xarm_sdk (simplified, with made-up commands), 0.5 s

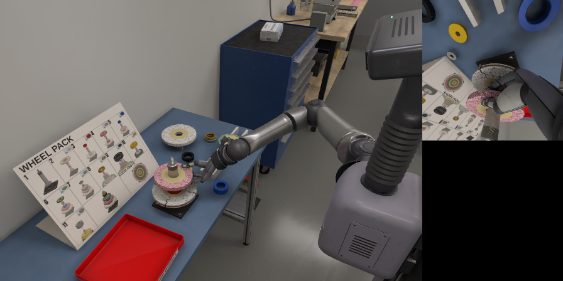R 590 -92 114, 95 32 0, -8 24 -97, 7, tips 10 28 104, 18 45 105, 4 49 104, -10 53 103. Base. Camera 140 557 806, 38 -71 -59, -88 -47 0
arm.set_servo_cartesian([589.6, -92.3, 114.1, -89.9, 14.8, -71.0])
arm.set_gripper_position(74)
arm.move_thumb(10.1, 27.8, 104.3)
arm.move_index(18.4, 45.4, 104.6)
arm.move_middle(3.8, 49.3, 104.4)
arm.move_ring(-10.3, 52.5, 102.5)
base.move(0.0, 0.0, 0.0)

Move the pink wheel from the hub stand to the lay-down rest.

arm.set_servo_cartesian([590.1, -93.7, 186.7, -88.4, 14.9, -71.1])
arm.set_gripper_position(2)
arm.move_thumb(20.5, 66.8, 79.2)
arm.move_index(15.7, 26.0, 94.6)
arm.move_middle(4.0, 38.3, 99.4)
arm.move_ring(-9.6, 44.4, 99.8)
base.move(0.2, 0.0, 0.0)
